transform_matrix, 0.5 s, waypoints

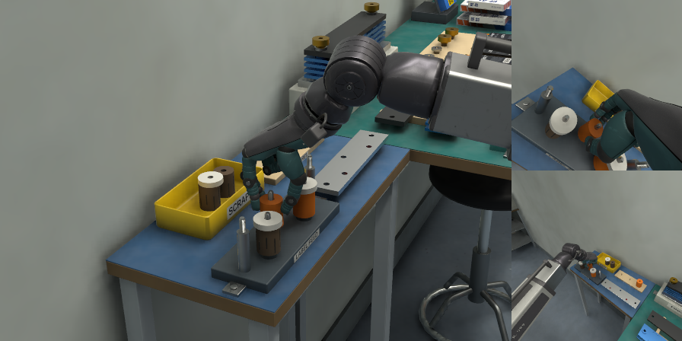R 623 321 63, 0 0 -100, 96 29 0, 24, tips 15 27 122, 24 66 123, 6 65 123, -8 28 64, -17 31 56. Base. Camera -22 962 575, 65 -61 -45, -70 -71 -4
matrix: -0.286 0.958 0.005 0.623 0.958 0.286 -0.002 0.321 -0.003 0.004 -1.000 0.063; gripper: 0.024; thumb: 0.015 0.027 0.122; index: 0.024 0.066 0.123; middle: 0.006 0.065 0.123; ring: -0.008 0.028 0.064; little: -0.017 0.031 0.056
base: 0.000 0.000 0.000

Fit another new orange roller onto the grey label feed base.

matrix: -0.284 0.959 0.002 0.622 0.959 0.284 0.001 0.321 0.000 0.002 -1.000 0.059; gripper: 0.029; thumb: 0.014 0.025 0.122; index: 0.024 0.068 0.123; middle: 0.006 0.068 0.123; ring: -0.007 0.028 0.065; little: -0.017 0.031 0.057
